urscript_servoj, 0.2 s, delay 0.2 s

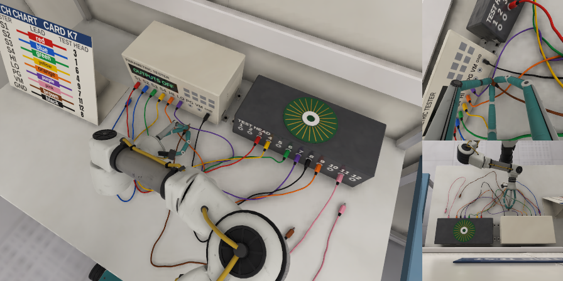R joints 113 23 -109 114 -139 84 107, 674 -35 57, 84 -10 -54, -53 7 -84, 8, tips 0 -9 199, 11 4 199, -10 4 199. Torso joints 255. Base. Camera 386 -288 724, 40 21 -89, 47 -88 0
servoj([1.9740, 0.4078, -1.9110, 1.9866, -2.4340, 1.4604, 1.8646])
rq_move(243)
set_thumb([0.000, -0.009, 0.199])
set_index([0.011, 0.004, 0.199])
set_middle([-0.010, 0.004, 0.199])
set_torso([0.255])
set_base([0.000, 0.000, 0.0000])

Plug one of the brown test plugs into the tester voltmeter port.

servoj([1.9710, 0.4133, -1.9046, 1.9409, -2.4120, 1.4205, 1.8235])
rq_move(255)
set_thumb([0.000, -0.004, 0.197])
set_index([-0.009, -0.001, 0.192])
set_middle([0.009, -0.001, 0.192])
